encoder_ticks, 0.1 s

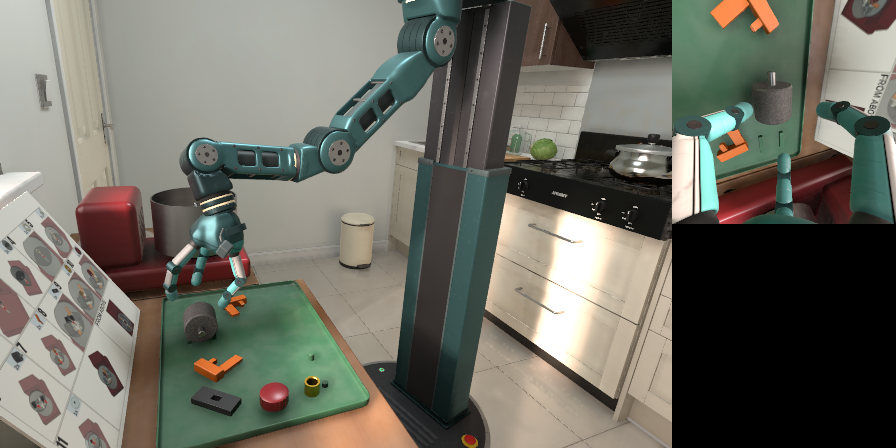R joints 4 42 54 23 -107 42, 625 -5 89, 33 -8 -94, 66 -69 29, 85, tips 0 -50 152, 44 26 152, -44 25 153. Torso joints 704. Base. Camera 824 664 445, -58 -75 -31, -80 60 4
2092,2520,2665,2305,836,2523,85,0,-50,152,44,26,152,-44,25,153,704,0,0,2048

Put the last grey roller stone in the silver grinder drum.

2094,2524,2613,2300,880,2503,85,0,-50,152,44,26,152,-44,25,152,704,0,0,2048
